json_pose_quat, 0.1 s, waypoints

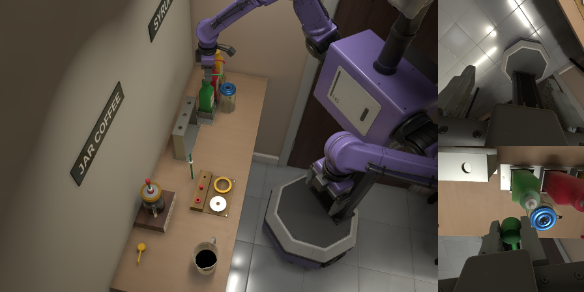R 421 -446 276, 0 0 -100, -46 -89 0, 27. L 409 224 410, 0 0 -100, 0 -100 0, 94. Base. Camera 872 484 1280, -27 -50 -82, -89 46 1
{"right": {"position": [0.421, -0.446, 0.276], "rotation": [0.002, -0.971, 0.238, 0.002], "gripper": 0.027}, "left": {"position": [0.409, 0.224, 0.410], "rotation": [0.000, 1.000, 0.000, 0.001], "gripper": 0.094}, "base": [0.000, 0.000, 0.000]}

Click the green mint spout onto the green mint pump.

{"right": {"position": [0.415, -0.471, 0.271], "rotation": [-0.002, -0.944, 0.330, 0.000], "gripper": 0.017}, "left": {"position": [0.410, 0.223, 0.409]}}
